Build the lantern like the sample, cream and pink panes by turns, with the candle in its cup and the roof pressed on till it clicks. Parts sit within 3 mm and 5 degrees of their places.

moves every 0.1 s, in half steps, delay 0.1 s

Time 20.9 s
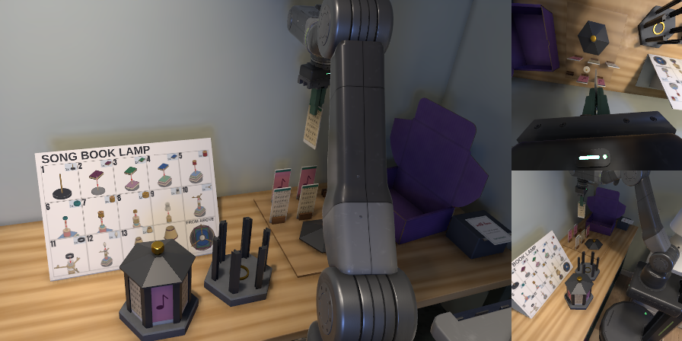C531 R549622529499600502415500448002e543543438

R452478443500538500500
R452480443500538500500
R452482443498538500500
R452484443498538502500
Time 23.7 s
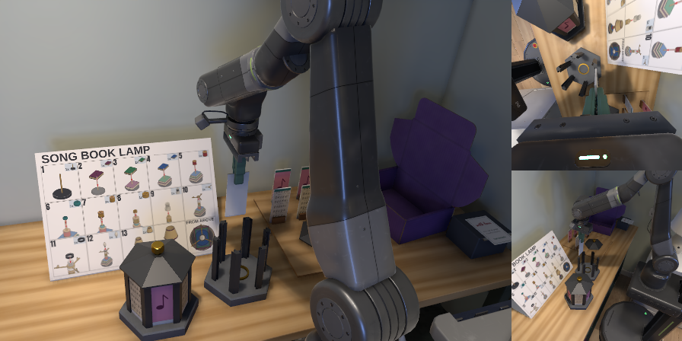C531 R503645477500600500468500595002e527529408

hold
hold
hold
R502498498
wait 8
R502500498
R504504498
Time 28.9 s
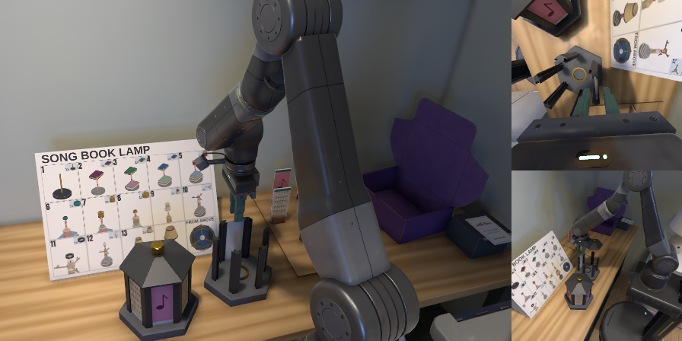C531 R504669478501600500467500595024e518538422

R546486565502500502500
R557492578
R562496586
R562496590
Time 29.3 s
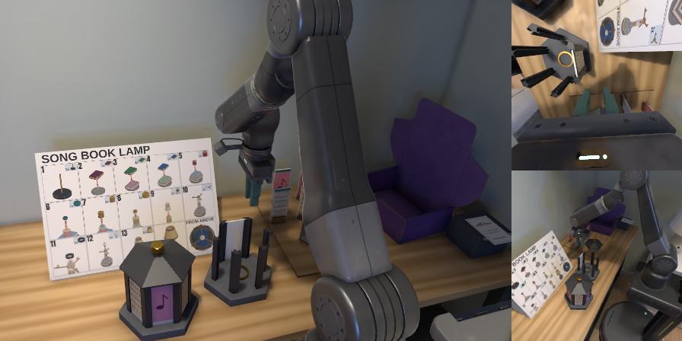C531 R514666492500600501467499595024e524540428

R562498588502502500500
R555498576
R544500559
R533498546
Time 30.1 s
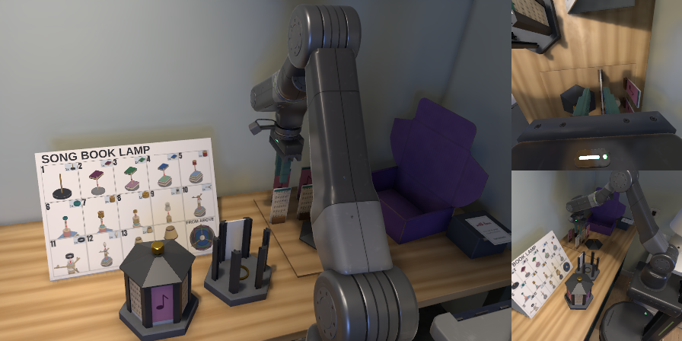C531 R533666520500600502468498595024e533550444

R560500584
R562500588502502500500
R564502590
R560508584502500502500
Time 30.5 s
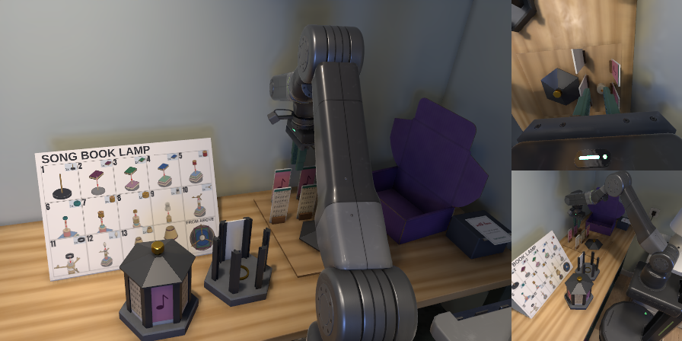C531 R546666539499600502469498595024e539561455

R551514573
R538516554502500500500
R522518533
R511516513
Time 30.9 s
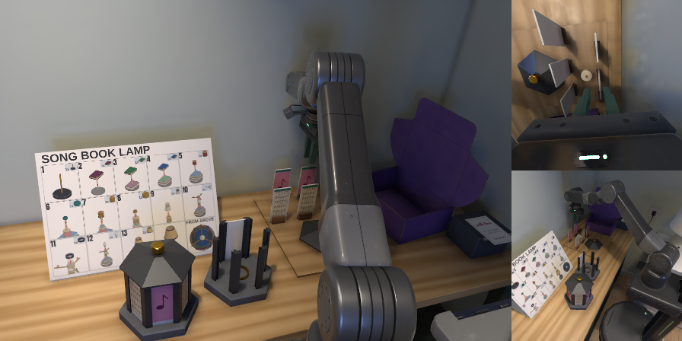C531 R556669553499600502469498595024e545575465

hold
hold
R498498498
hold
hold
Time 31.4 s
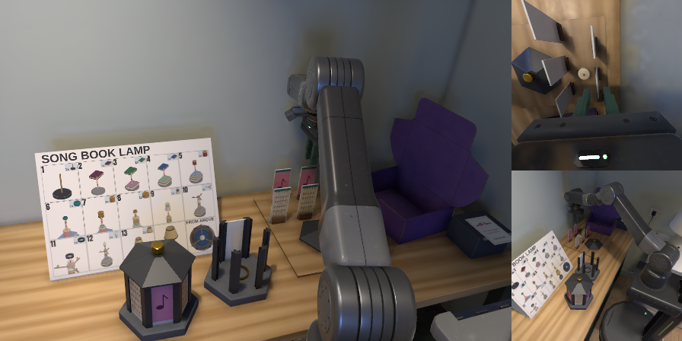C531 R557671554499600503469497595024e545578467

hold
hold
R498498496
hold
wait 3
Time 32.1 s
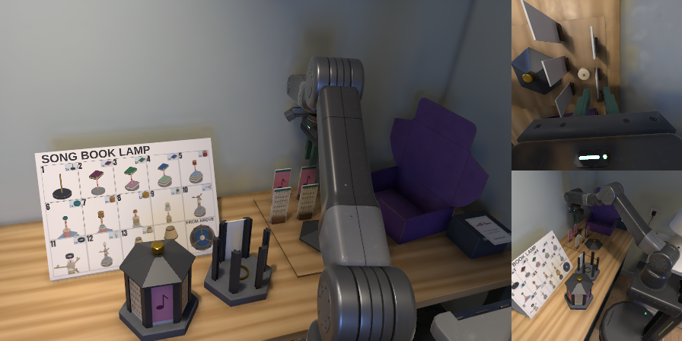C531 R557671554499600503469497595024e545578467

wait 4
R498510498502500500497
R498526500
R498536500
R500538500
R500532498500500500497
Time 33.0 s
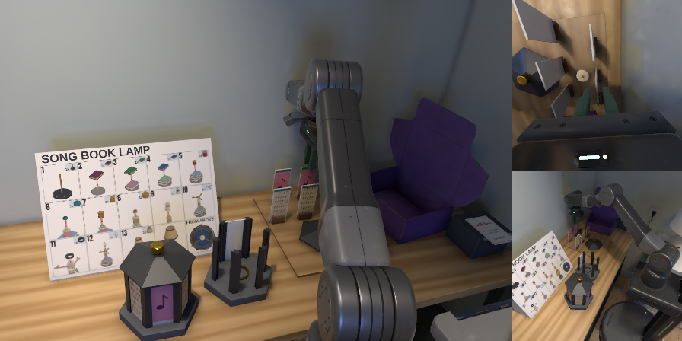C531 R557675554499600503469497595023e545580468

R500524496
R498512498502500500497
hold
hold
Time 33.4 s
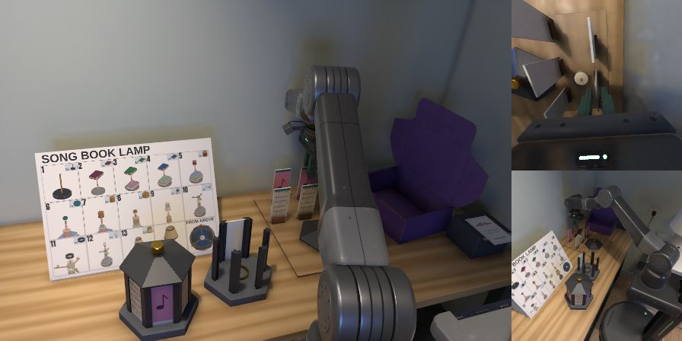C531 R557682554499600503469496595015e545583469

R500498498500500500497
R500498498
R500498498500500500497
hold
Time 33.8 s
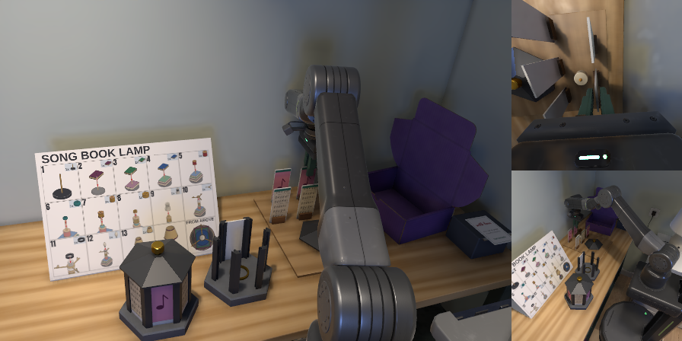C531 R557682555499600504469496595012e545583469

R500498496500500500497
hold
hold
hold
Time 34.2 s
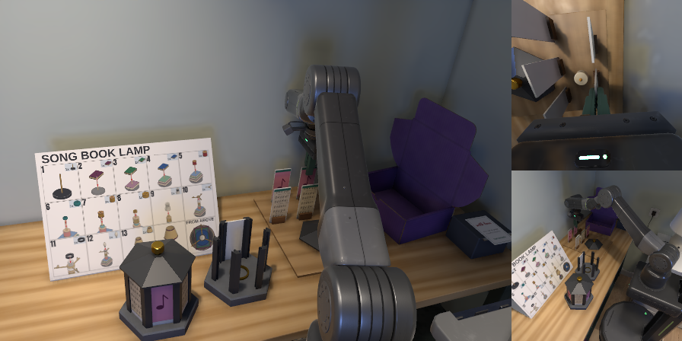C531 R557682554499600504469496595002e545583469

R498478498
R500458496
R500442494500496498500
R497438492500492498500
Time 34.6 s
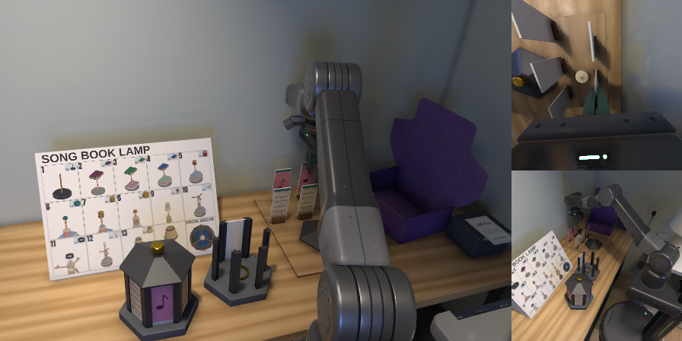C531 R557677554499600504469496595002e545581468

R493426490500482500500
R493418486500472500500
R493416482500464498500
R491418481500462498500
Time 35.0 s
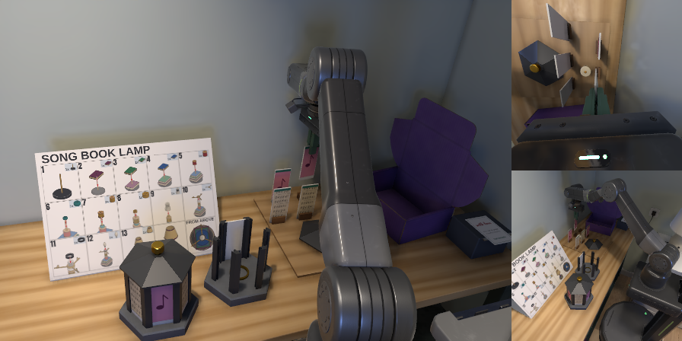C531 R556661552499600504454496589002e545573464

R486424473498462498500
R481428463498464498500
R477434451500464498500
R472438442500462500500
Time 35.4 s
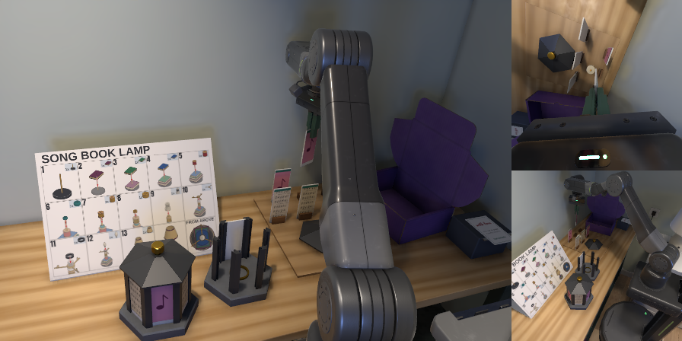C531 R553645546500600503431498573002e544562457

R468444434500462500500
R465448430500462498500
R463450424498462498500
R461452420498462498500
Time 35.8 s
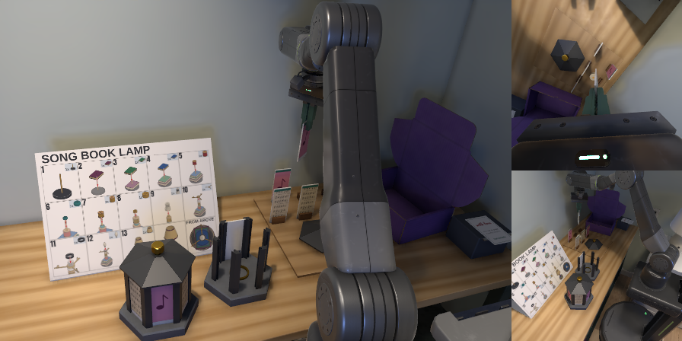C531 R546634532500600503413498550002e541549444

R460454418498464500500
R458456415500464500500
R458458413500462500500
R458462413498462498500
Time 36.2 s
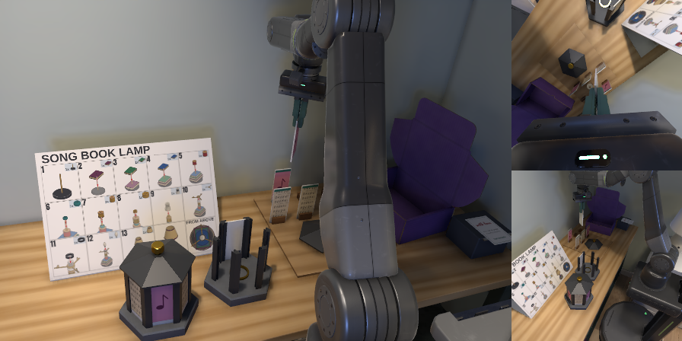C531 R537625515500600503403499525002e539537428

R458466417498462498500
R460472418498462500500
R465478422498462500500
R467484428498464500500
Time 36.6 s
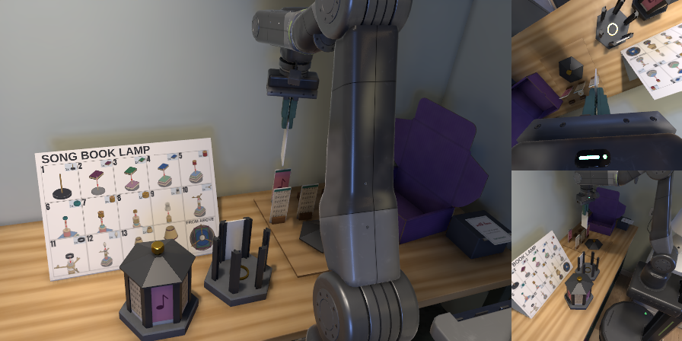C531 R529619500500600502400500500002e538528412

R468494434498464500500
R470502438500462500500
R474512446500462500500
R479520453498462500500
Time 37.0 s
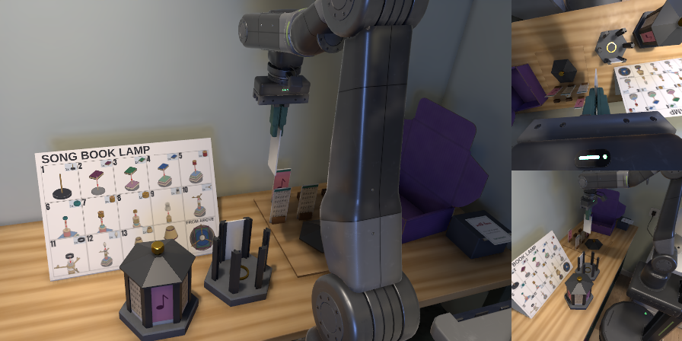C531 R521617484500600502405500469002e539524400

R484536465498464500500
R488548473500464500500
R489560479500464500500
R491568481500464500500
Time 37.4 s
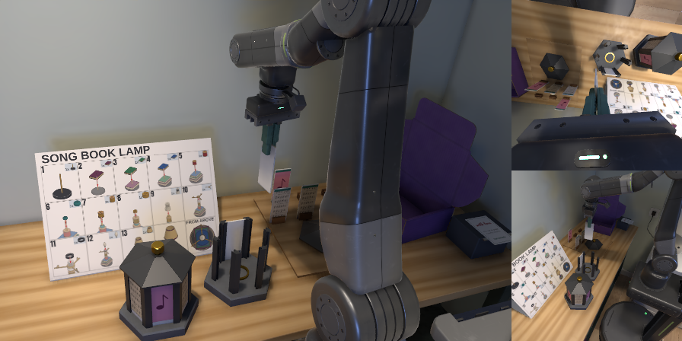C531 R518626477500600501417500444002e538524397

R493570484500466500500
R495566486500470500500
R497554490500480500500
R500538494500490500500
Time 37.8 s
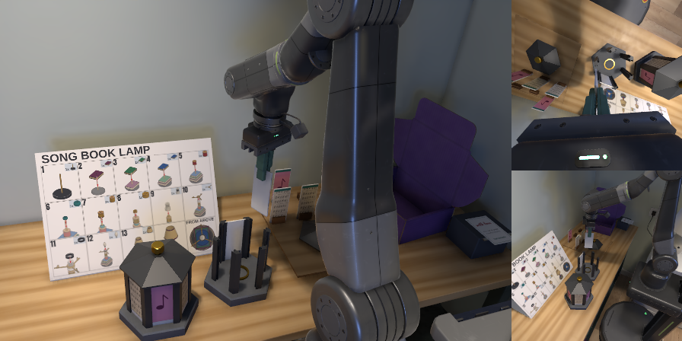C531 R516641474500600500432500426002e535525402

R500518496500496500500
hold
hold
hold
hold
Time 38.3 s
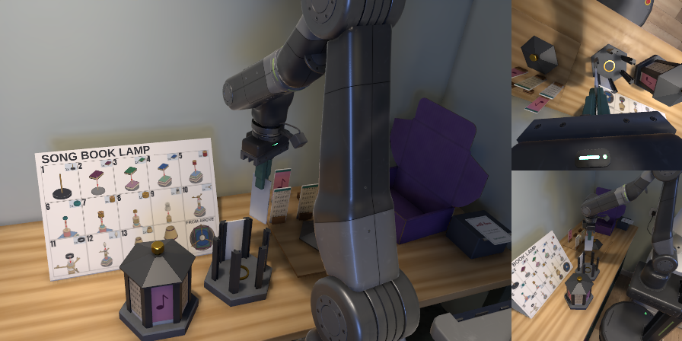C531 R516644474500600500435500424002e533526405

hold
R504500500
hold
hold
hold
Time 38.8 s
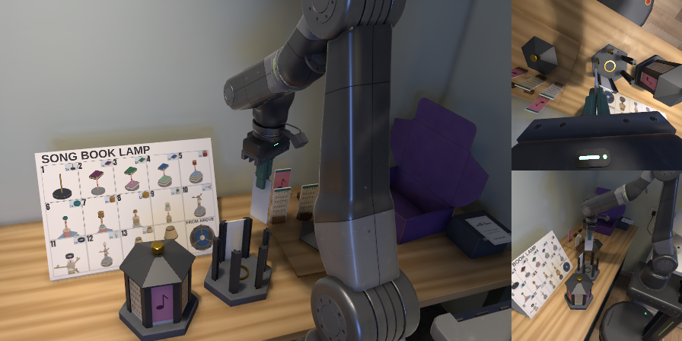C531 R517645474500600500434500424002e533526405

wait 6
R500502498
R500506498
R502508498
R502508498
R500510498
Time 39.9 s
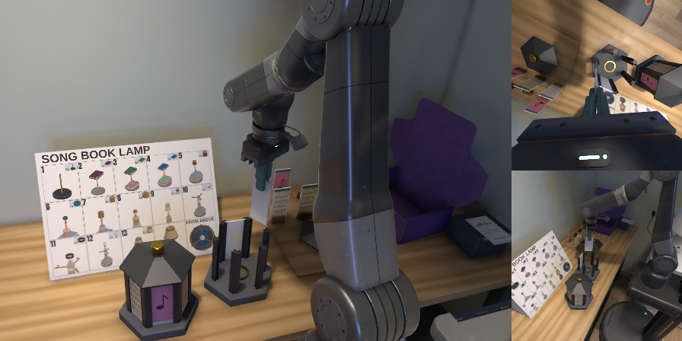C531 R517646474500600500434500424002e533527405

R500510498
R502508498
R502508498
R500508498
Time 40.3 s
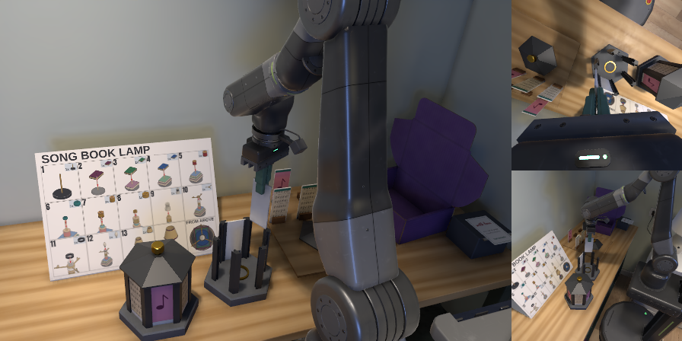C531 R517648474500600500434500424002e532527407

R500508500
hold
hold
hold
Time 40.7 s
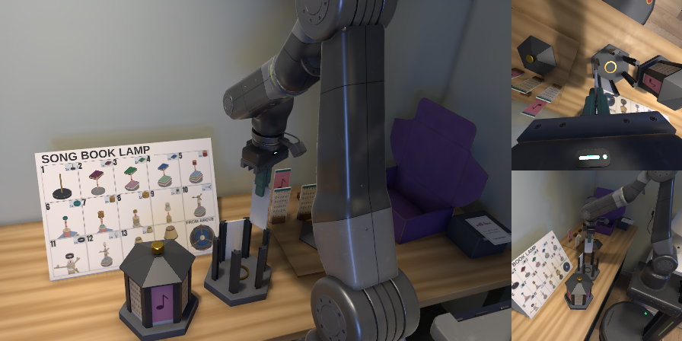C531 R517650474500600500434500424002e532528408

R500514496
R500532496
R502544498
R502550498498500500500
R502558498
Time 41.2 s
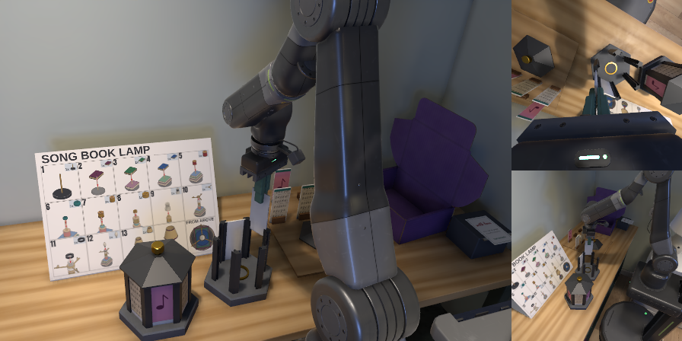C531 R517655474500600501434500424002e530529411

R500564498
R500564498
R500560498
R500546498
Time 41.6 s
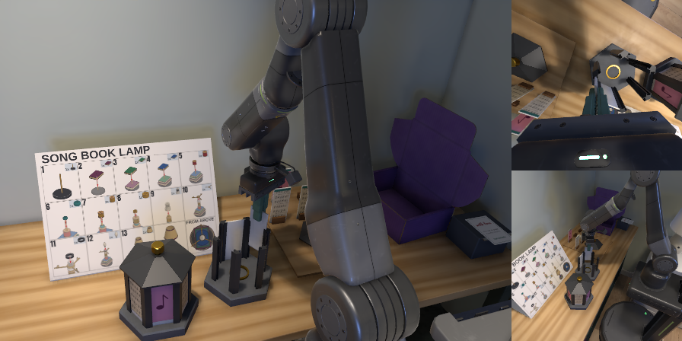C531 R517669474500600500434500424002e525535420

R502532498
R502522496
R502516498
R500508498
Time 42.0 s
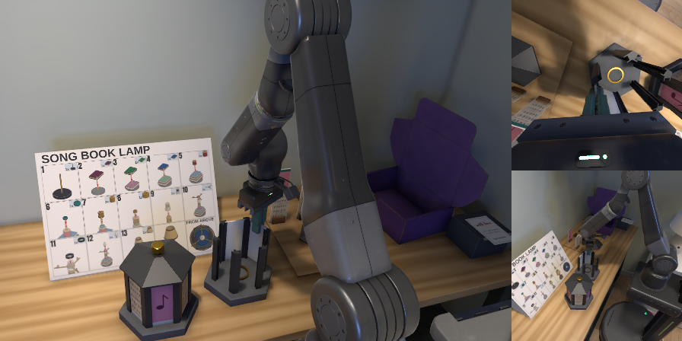C531 R517677474500600500434500424002e522539426

hold
hold
R500498498500500500514
hold
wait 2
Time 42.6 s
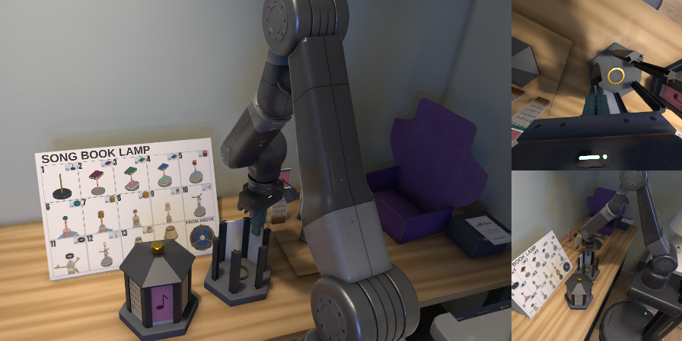C531 R517678474500600500434500424002e522540427

hold
R502500498
R502496498
R502480498
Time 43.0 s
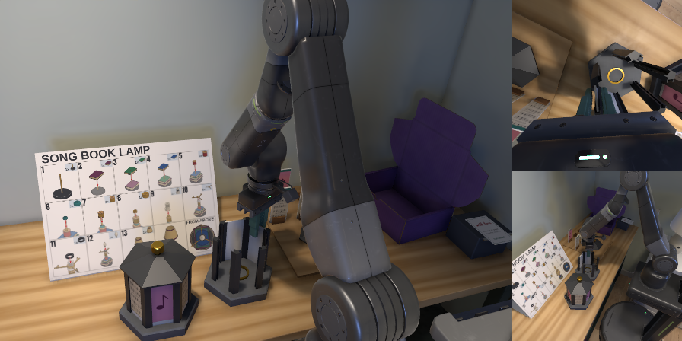C531 R517678474500600500434500424016e522540427

R500460498500500500520
R502454498
R502460502
R509470515
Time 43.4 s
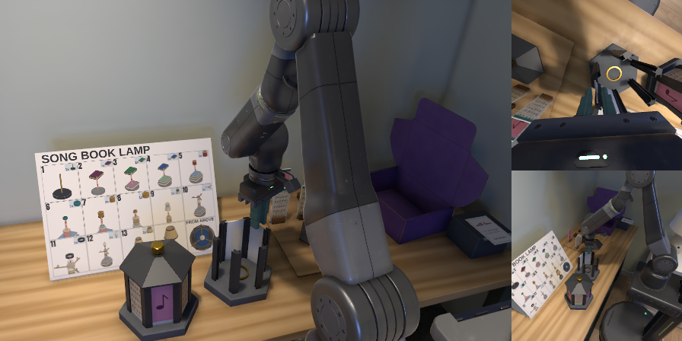C531 R517671474500600500434500424025e524536422

R516478533500502500500
R528484556
R537488578502504500500
R544492591502504500500
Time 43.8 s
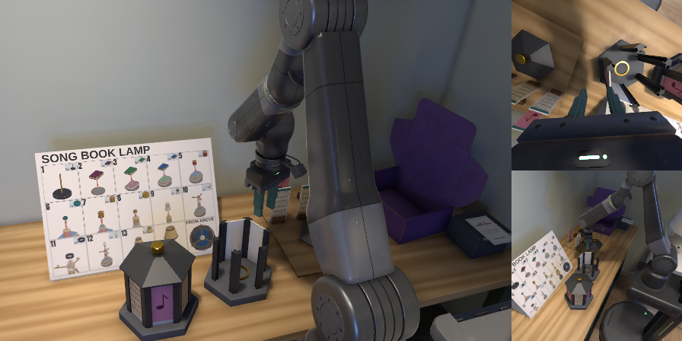C531 R521666483500600500434500425036e527536423

R547496597500504500500
R547500599500504500500
R549502597502506500500
R548504595502508500500
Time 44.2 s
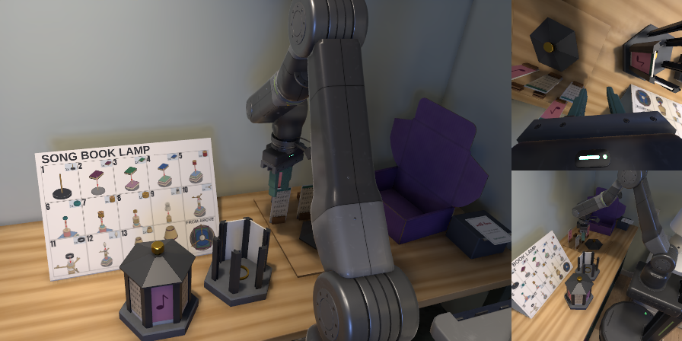C531 R531666504500600500431500427036e532543435

R550506595500510500500
R550512595500514500500
R552520591502518500500
R554534583502522498500
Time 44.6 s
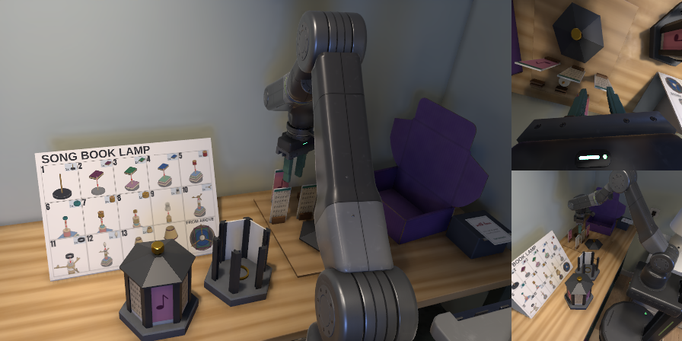C531 R542668525500600499425499434036e537553448

R553546575502522498500
R550564563502516500500
R548576551502508500500
R538582536502504500500
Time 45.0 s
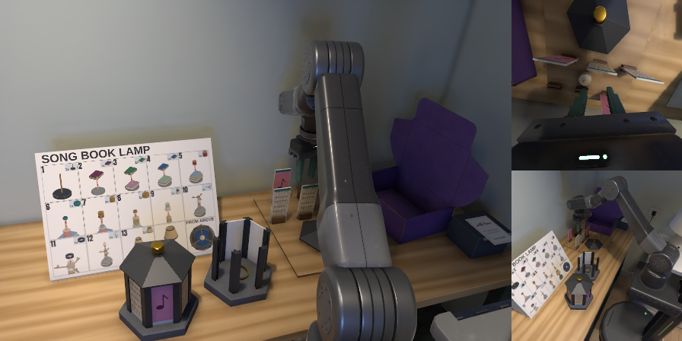C531 R553680540500600500417500445036e542569461

R526576522
R513560509
R504540502
R500518498
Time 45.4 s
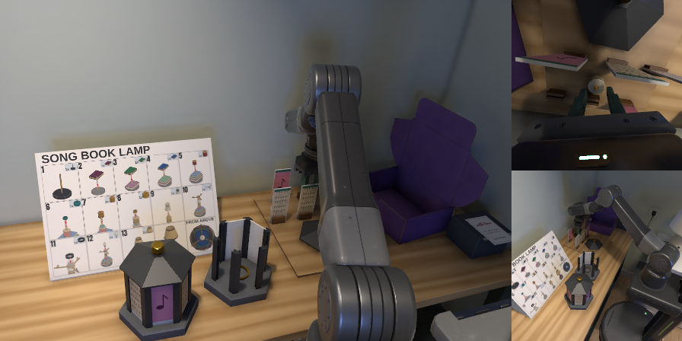C531 R558695545500600500416500446036e545582469

hold
R498498498
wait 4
R498498496
hold
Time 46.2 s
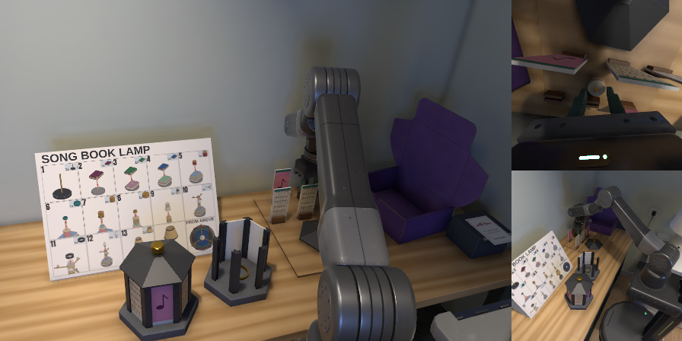C531 R558696545500600500416500445036e545584470

hold
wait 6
R500504498500500500484
R500512500
R500514500
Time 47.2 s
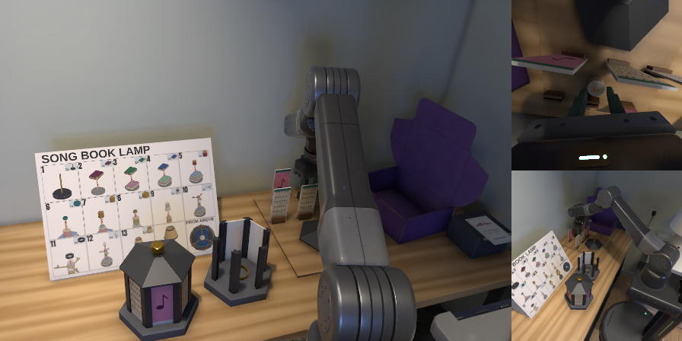C531 R558697545500600500416500445036e545584470

R500510498
R500502498500500500500
hold
hold
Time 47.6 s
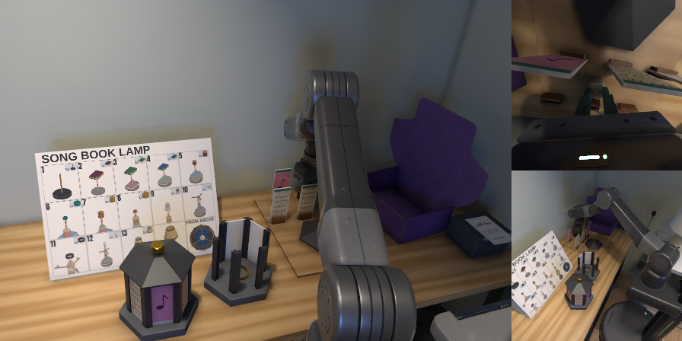C531 R558699545500600500416500445020e545586471

R500498496500500500487
hold
hold
R498498498
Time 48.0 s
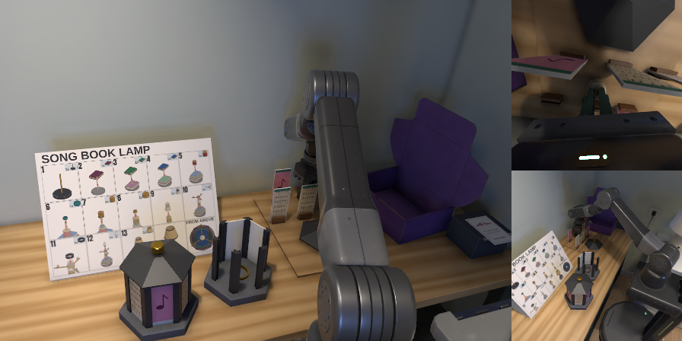C531 R558699545500600500416500445008e545586471

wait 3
R500478498
R498454498
R496426494500498500500
R487410489500496500500
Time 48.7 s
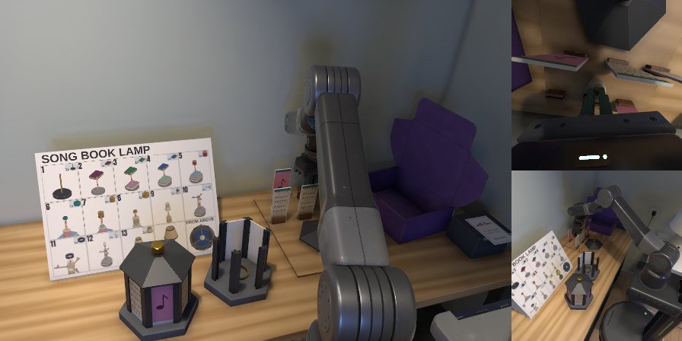C531 R558693545500600500416500445008e545583469

R473400482500492500500
R460402471500488500500
R451410455500484500500
R446420441500478500500
